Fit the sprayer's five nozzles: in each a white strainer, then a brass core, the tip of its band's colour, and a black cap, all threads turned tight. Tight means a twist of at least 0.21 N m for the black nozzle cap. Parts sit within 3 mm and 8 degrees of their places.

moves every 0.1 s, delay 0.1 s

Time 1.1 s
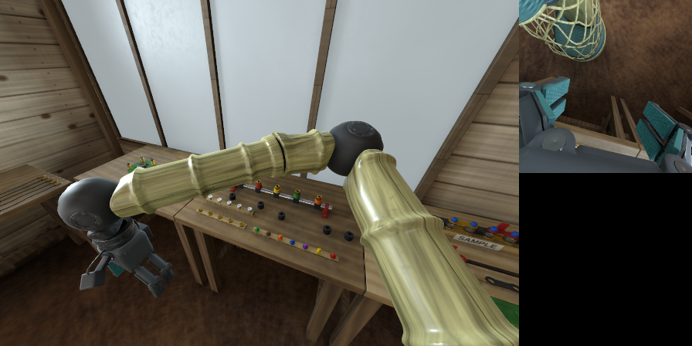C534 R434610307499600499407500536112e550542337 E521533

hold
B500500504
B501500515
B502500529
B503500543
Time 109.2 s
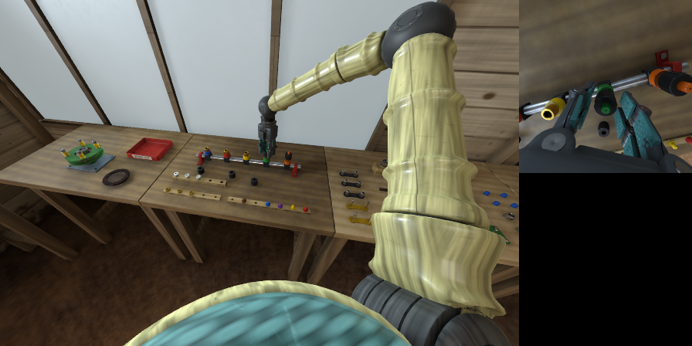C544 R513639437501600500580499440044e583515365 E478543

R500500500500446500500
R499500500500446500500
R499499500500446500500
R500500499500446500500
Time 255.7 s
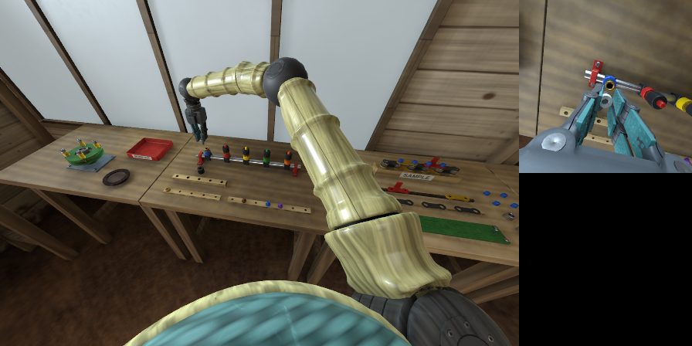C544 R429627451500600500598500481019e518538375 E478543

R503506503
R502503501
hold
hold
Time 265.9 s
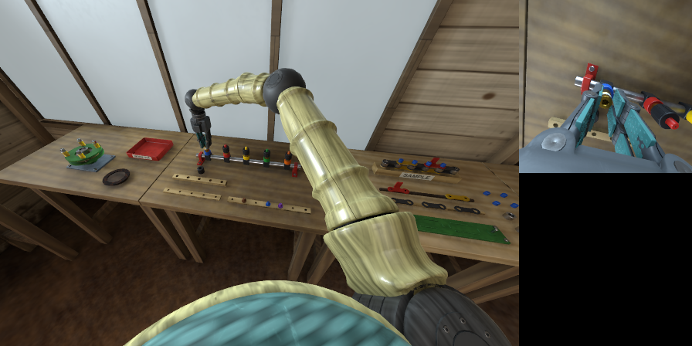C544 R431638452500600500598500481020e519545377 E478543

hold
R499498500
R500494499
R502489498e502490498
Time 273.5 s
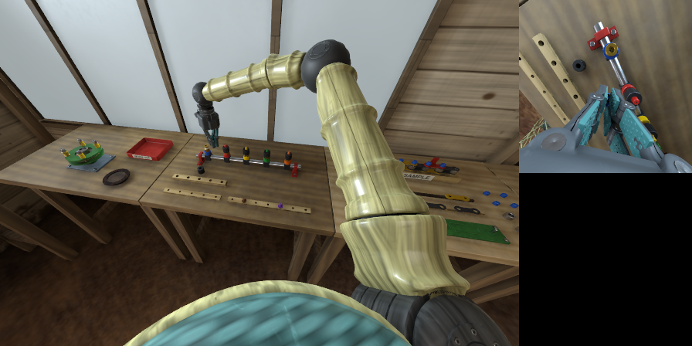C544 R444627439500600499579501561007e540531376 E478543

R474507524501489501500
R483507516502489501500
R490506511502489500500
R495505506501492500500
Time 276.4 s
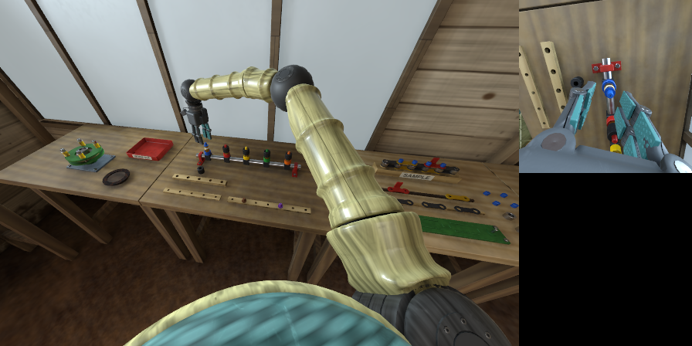C544 R430626449500600500553500585044e524542377 E478543

R490525467500484500500e504499501
R491532472499484500500
R493535478499484500500
R495535484500484500500
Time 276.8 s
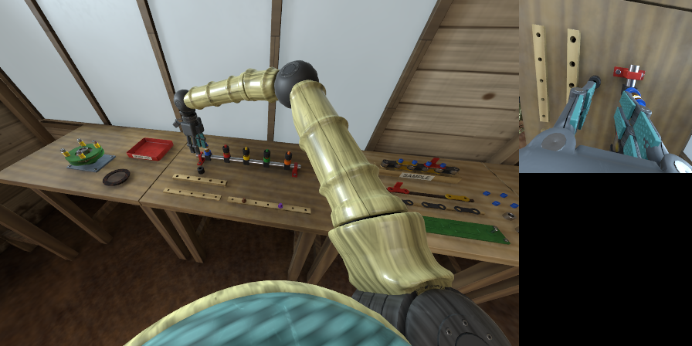C544 R426635435500600500530500595044e526541378 E478543

R497530489500485500500
R498524493500485500500
R499518496500484500500
R500512498500485500500
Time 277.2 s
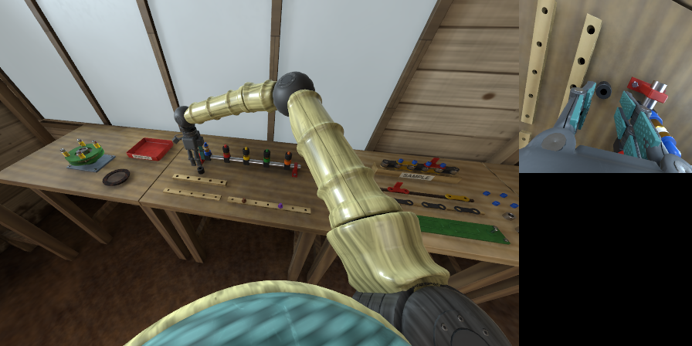C544 R424648429500600500507500600044e526548379 E478543

R500506499500489500500
R500503499500493500500
hold
hold
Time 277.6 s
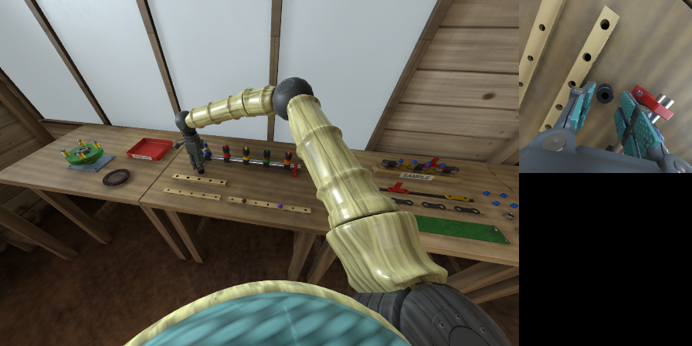C544 R424652429500600500489500599044e526551380 E478543

hold
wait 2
R499503500
R500507500
R500511499
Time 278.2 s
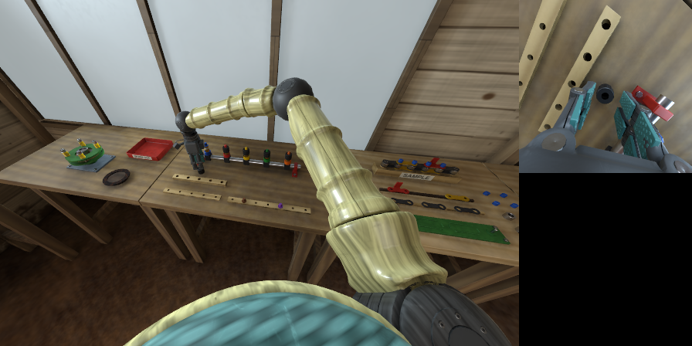C544 R424653429500600500488500599044e526551380 E478543

R500513499
R500515500
R500514500
R500510500
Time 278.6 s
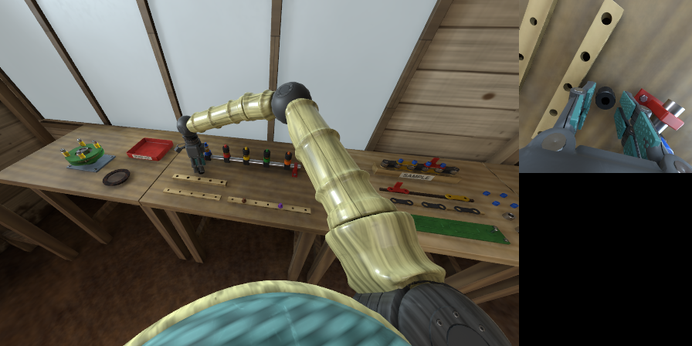C544 R424658429500600500488500599044e525554380 E478543

R500505500
hold
hold
R500500499500500501478
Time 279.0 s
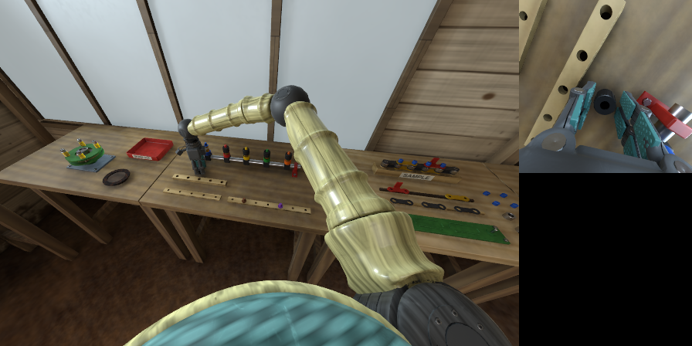C544 R424661429500600500488500599044e524556381 E478543

hold
R500500500500500500500
hold
hold
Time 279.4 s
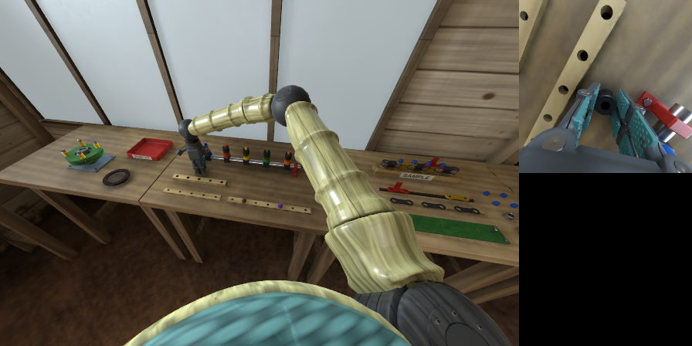C544 R424661429500600500488500599030e525556381 E478543

hold
R500493499
R500485500500499500500
R500474502500492500500
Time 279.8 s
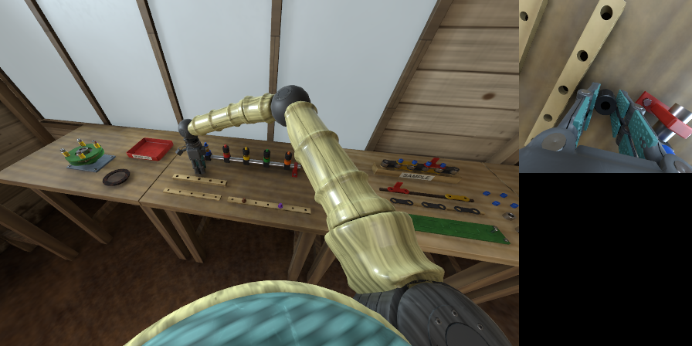C544 R424661429500600500488500599030e525556380 E478543

R501466504500484500500
R503460507500481500500
R504456511500481500500e505481497
R504455516500481500500e503484497
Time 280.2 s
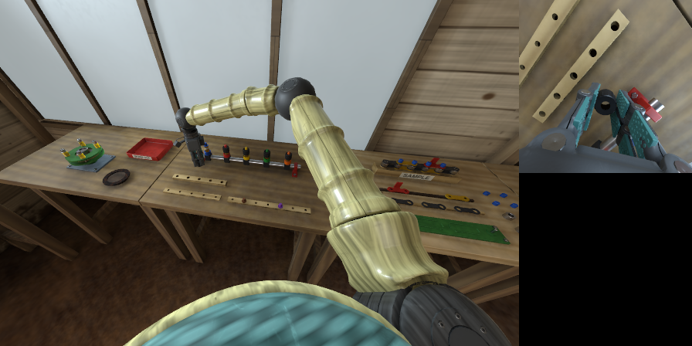C544 R425647431500600500469500595030e528550380 E478543

R505457520500481499500
R508462526500482499500
R509467531500482500500
R508482531500481500500
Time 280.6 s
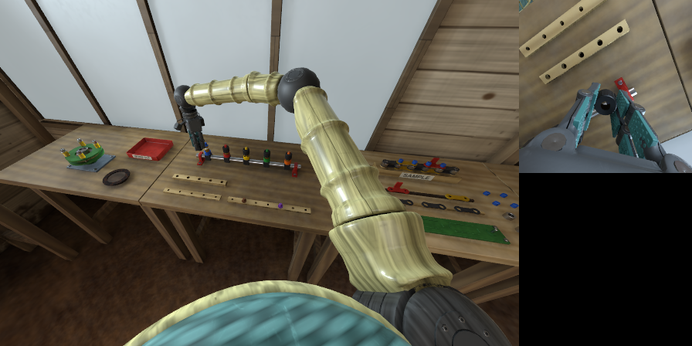C544 R427628440500600500444500583030e529545379 E478543

R507496527501481500500
R504507518501481500500
R502509509501482500500
R501507503501487500500
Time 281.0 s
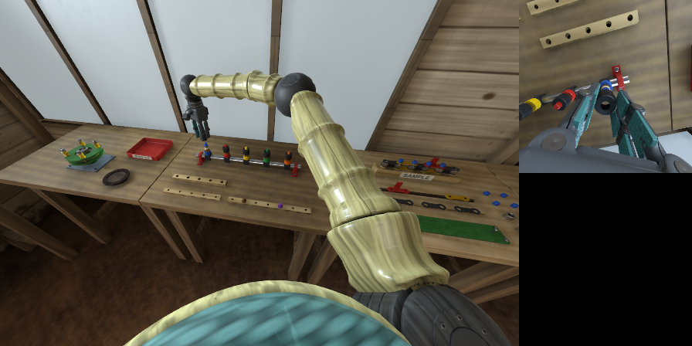C544 R431624451500600500422500563030e527549379 E478543

R500503501500492500500
hold
R500501499
hold
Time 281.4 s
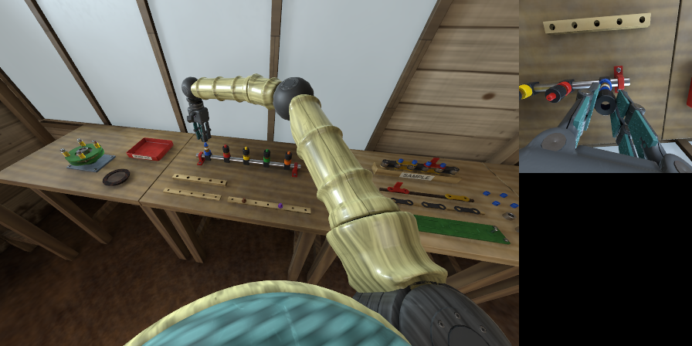C544 R431626452500600500414500552030e526551380 E478543

hold
hold
hold
R500505499
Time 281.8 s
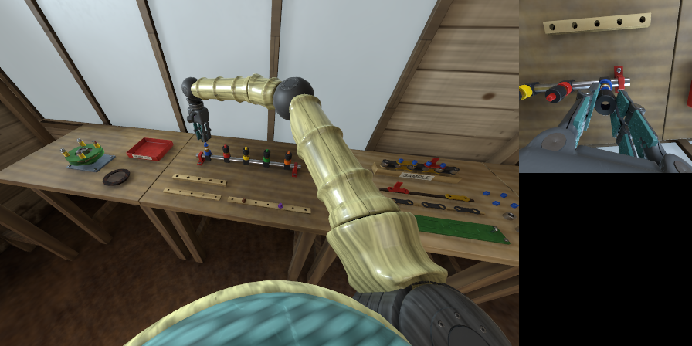C544 R431626452500600500415500552030e526551380 E478543

R500511499
R500515499
R500516500
R500516500
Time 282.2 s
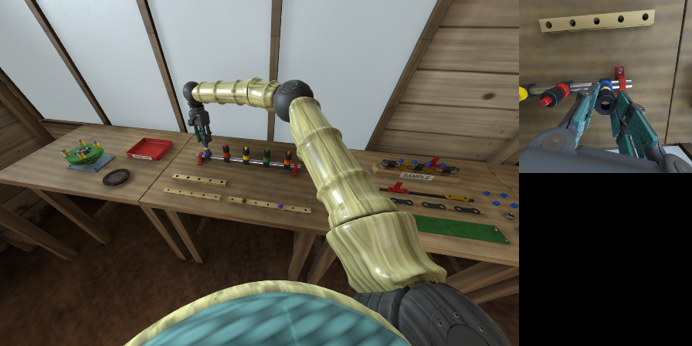C544 R431631452500600500415500552030e526553380 E478543

R500514499
R499512499
R499510500
R500506500
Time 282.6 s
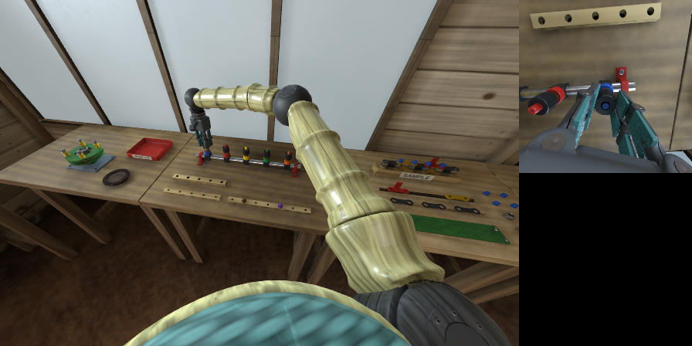C544 R431638452500600500415500552030e526556381 E478543

R500503500
R500501500
hold
hold
hold
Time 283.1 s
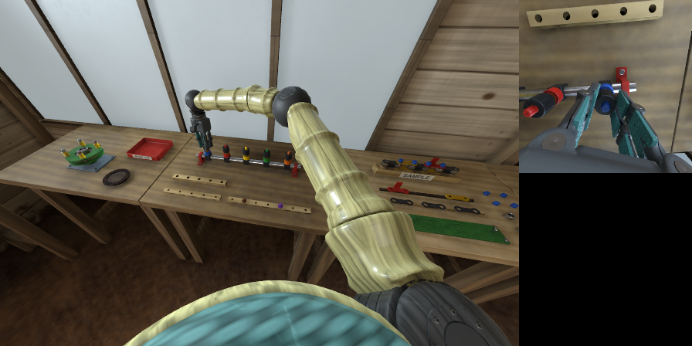C544 R431639452500600500415500552030e526557381 E478543

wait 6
R500500499500509500504
R500500499500520500500
R500500499500534500500
R500500499500546500500
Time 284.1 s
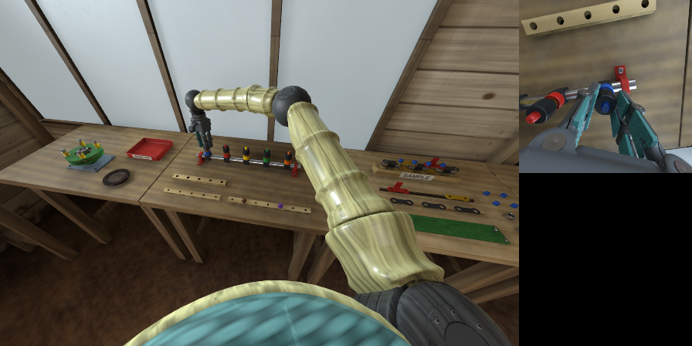C544 R431639452500600500423500564030e526556381 E478543

R500500499500551500500e495490498
R500500499500552500500
R500501499500552500500
R500501499499552500500
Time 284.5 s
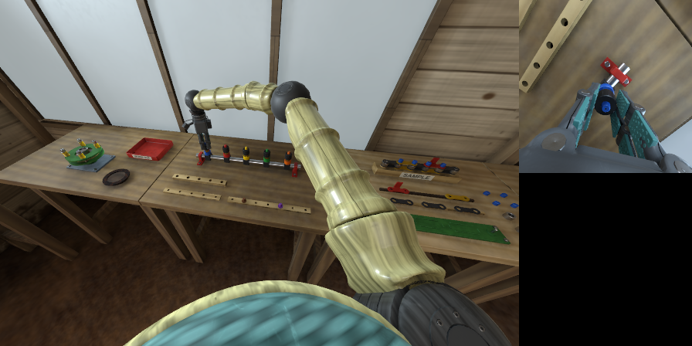C544 R431639452500600500485500599030e524553380 E478543

R500501499499552500500
R500501499499552500500
R500501499499552500500
R500501499499552500500
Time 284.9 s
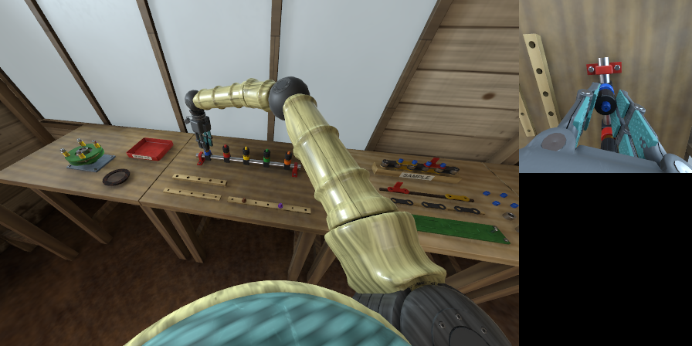C544 R431639452500600501559500580030e523550379 E478543

R500501499499551500500e493491496
R500501499499551500500
R500501499499552500500
R500501499499552500500
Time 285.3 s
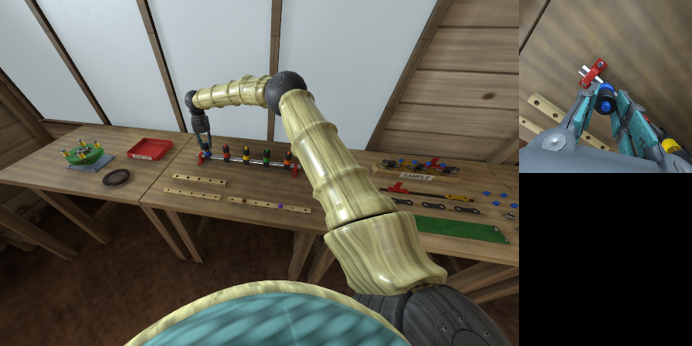C544 R431639452500600501599500515030e520546377 E478543

R500501499499552501500
R500501499499553501500
R500502499499554500500e490490494
R500502499499554500500
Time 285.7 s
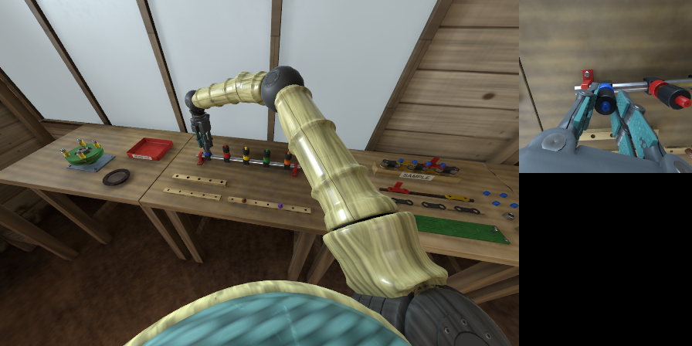C544 R431639452500600500580500440030e517543376 E478543

R500502499500554500500
R500502499499555500500
R500502499499550500500
R500502499499539499500
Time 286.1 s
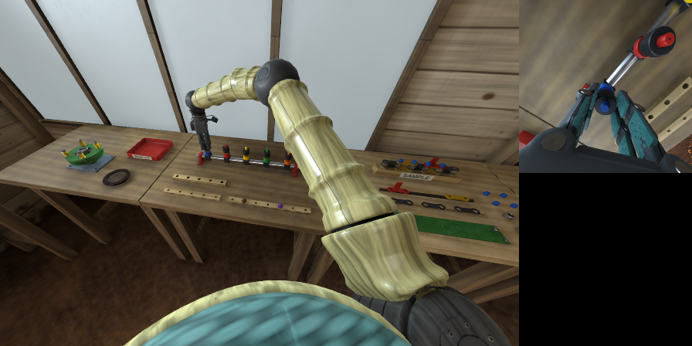C544 R431639452499600500511500401030e513538373 E478543

R500502499499523499514
R500502499499501500500
R500502499499480500500
R501499500500462500500
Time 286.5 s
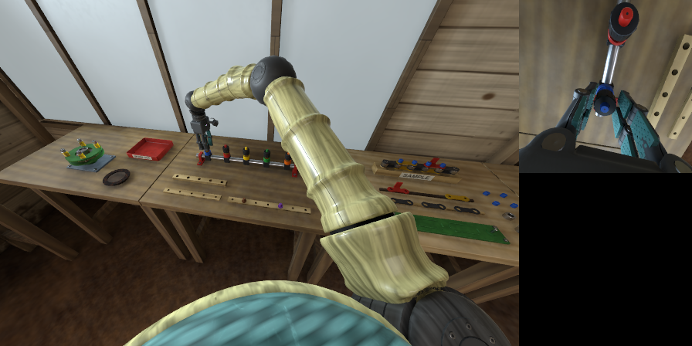C544 R431639452500600500477500403044e511537372 E478543

R500499500501452500500e508505504
R500499500500448500500
R500500499500448500500
R500500500500448500500
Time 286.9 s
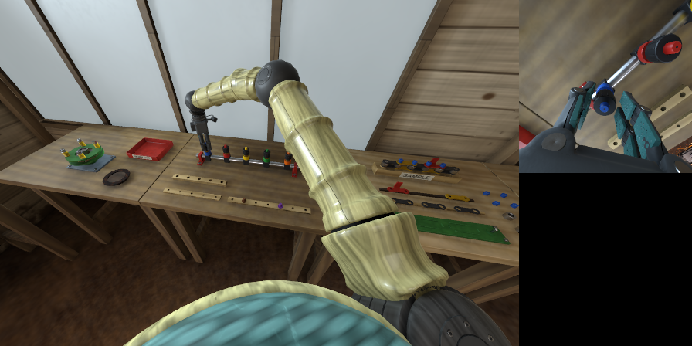C544 R431639452500600500542500409044e514540374 E478543

R500499500500448500500
R499499500500448501500
R499500499500447501500e508508504
R500500500501447500500
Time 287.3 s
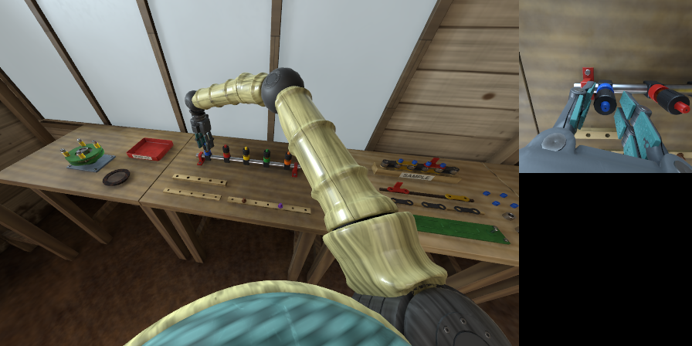C544 R431639452500600500594500465044e518545377 E478543

R500500500501448500500
R500500500500448500500
R500500500500448500500
R500499500500448501500e505506503
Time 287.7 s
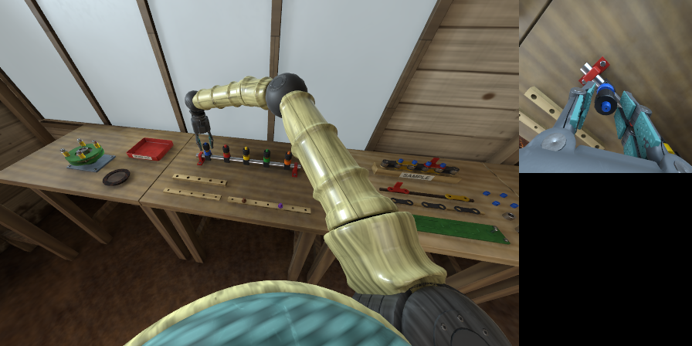C544 R431639452500600500590500543044e521548378 E478543

R500499499500448501500
R500499499500448500500
R499500500500448500500
R499500500501448500500
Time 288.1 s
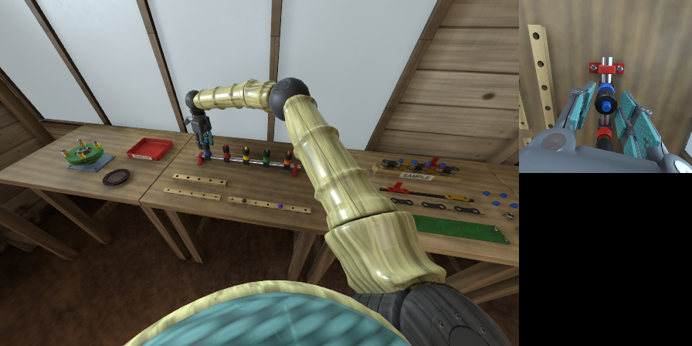C544 R431639452500600500533500594044e523551379 E478543

R500500500501448500500
R501500499500448500500
R500500500500448500500
R499500500500448500500
